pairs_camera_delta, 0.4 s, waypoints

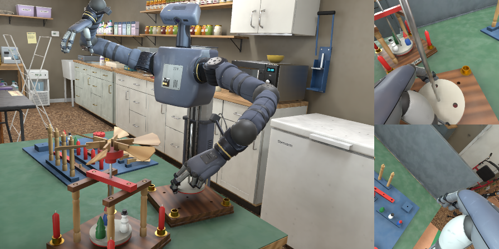R -463 -319 1392, -5 97 24, -66 15 -74, 96, tips 15 -12 123, 21 106 124, 4 106 125, -13 107 122, -28 104 102. L 5 174 946, -30 77 56, 81 -10 58, 89, tips 16 6 125, 24 -97 125, 6 -97 125, -10 -42 56, -22 -42 51. Base. Camera 466, 5 -97 -24

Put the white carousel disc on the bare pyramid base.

R: position x=+0 y=+0 z=+0 | L: position x=-1 y=+1 z=+2 rotation rx=+0.0 ry=+0.8 rz=+0.2 grip=-15 thumb thumb_x=+1 thumb_y=-18 thumb_z=+3 index index_x=+0 index_y=+10 index_z=+1 middle middle_x=+0 middle_y=+8 middle_z=+0 ring ring_x=+0 ring_y=-1 ring_z=+0 little little_x=+0 little_y=+0 little_z=+0 | base forward=+0 left=+0 turn_left=+0.0
